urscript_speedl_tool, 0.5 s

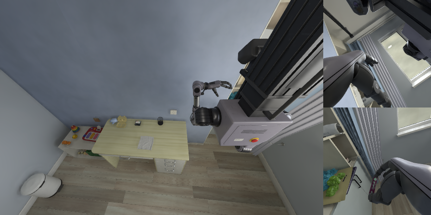R 832 1004 804, 28 65 71, 90 8 -42, 29, tips 15 15 124, 23 73 125, 5 45 63, -12 43 55, -28 41 51. L 497 557 715, 82 55 -19, -53 84 13, 96, tips 15 12 123, 26 -104 125, 5 -107 125, -16 -107 122, -39 -101 104. Base. Camera 2035, -2 71 70, 100 3 0

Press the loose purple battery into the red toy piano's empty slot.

speedl(in_tool([-0.001, 0.001, 0.000, 0.00, 0.02, 0.00]), a=5) # right
rq_move(218) # right
set_thumb([0.000, 0.000, 0.000]) # right
set_index([0.000, 0.000, 0.000]) # right
set_middle([0.000, 0.000, 0.000]) # right
set_ring([0.000, 0.000, 0.000]) # right
set_little([0.000, 0.000, 0.000]) # right
speedl(in_tool([0.000, 0.000, 0.000, 0.00, 0.00, 0.00]), a=5) # left
rq_move(0) # left
set_thumb([0.000, 0.000, 0.000]) # left
set_index([0.000, 0.000, 0.000]) # left
set_middle([0.000, 0.000, 0.000]) # left
set_ring([0.000, 0.000, 0.000]) # left
set_little([0.000, 0.000, 0.000]) # left
set_base([-0.042, 0.310, -0.005])
